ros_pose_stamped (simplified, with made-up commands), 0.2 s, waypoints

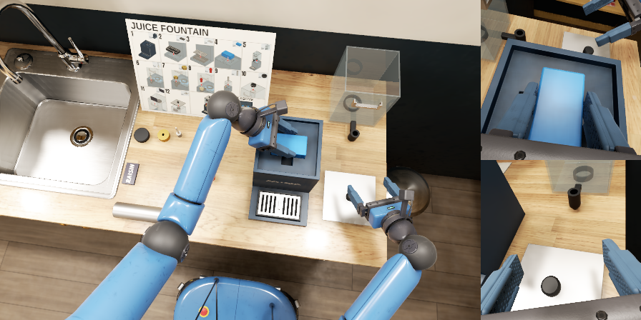R 554 -336 110, 77 28 -57, 34 -94 0, 94. L 622 -101 199, -1 -73 -68, -100 0 2, 54. Base. Camera 299 -33 992, 31 6 -95, 13 -99 -2
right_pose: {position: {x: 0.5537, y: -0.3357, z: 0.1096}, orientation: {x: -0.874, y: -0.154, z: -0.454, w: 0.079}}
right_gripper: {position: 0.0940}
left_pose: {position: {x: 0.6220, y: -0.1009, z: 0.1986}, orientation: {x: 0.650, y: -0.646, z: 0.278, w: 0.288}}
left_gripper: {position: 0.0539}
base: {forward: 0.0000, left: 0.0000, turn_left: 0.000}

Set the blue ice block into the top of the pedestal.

right_pose: {position: {x: 0.5534, y: -0.3357, z: 0.1097}, orientation: {x: -0.874, y: -0.154, z: -0.454, w: 0.078}}
left_pose: {position: {x: 0.6213, y: -0.1003, z: 0.1931}, orientation: {x: 0.650, y: -0.646, z: 0.278, w: 0.288}}
left_gripper: {position: 0.0443}
